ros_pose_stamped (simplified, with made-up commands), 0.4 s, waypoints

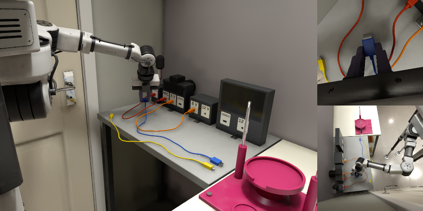R 832 150 77, 30 28 -91, 69 -73 0, 20. Base. Camera 1 -508 443, 77 54 -35, 58 -82 2
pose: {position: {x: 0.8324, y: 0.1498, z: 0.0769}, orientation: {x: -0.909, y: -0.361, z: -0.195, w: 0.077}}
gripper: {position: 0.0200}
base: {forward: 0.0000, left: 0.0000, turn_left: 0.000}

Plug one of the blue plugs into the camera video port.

pose: {position: {x: 0.8587, y: 0.0987, z: 0.0818}, orientation: {x: -0.967, y: -0.142, z: -0.208, w: 0.031}}
gripper: {position: 0.0000}
